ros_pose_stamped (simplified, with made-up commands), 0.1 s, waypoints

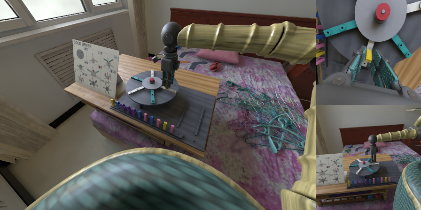R 598 163 152, 0 0 -100, 99 -11 0, 24. Camera 123 29 524, 60 25 -76, 38 -93 0
pose: {position: {x: 0.5984, y: 0.1633, z: 0.1524}, orientation: {x: -0.745, y: -0.667, z: 0.000, w: 0.000}}
gripper: {position: 0.0242}

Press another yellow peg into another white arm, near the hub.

pose: {position: {x: 0.5940, y: 0.1612, z: 0.1772}, orientation: {x: -0.745, y: -0.667, z: 0.000, w: 0.001}}
